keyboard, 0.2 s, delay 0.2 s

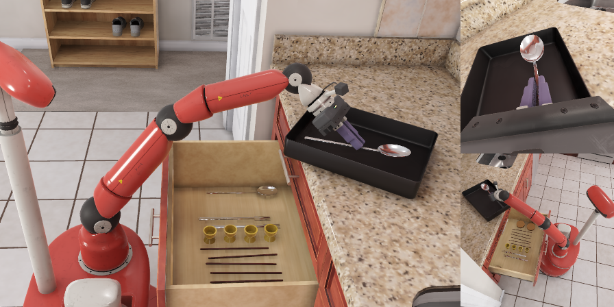R 359 695 1030, 73 56 -40, -48 0 -88, 7. Camera 1666, 3 59 81, 100 -5 0

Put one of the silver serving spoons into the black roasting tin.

> f9 x7
